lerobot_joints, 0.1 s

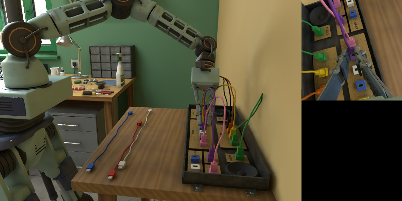R joints -43 66 -36 68 -3 66 113, 606 76 83, 1 -62 -78, -100 -1 0, 15. Torso joints 422. Base. Camera 567 -712 384, -17 94 -29, 98 17 -1
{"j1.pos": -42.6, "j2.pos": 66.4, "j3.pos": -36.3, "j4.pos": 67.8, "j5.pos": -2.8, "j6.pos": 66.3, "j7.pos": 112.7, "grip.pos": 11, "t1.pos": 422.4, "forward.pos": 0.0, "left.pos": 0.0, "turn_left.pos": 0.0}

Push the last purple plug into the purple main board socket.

{"j1.pos": -42.6, "j2.pos": 66.6, "j3.pos": -36.3, "j4.pos": 67.7, "j5.pos": -2.7, "j6.pos": 66.1, "j7.pos": 112.8, "grip.pos": 0, "t1.pos": 422.3, "forward.pos": 0.0, "left.pos": 0.1, "turn_left.pos": 0.0}
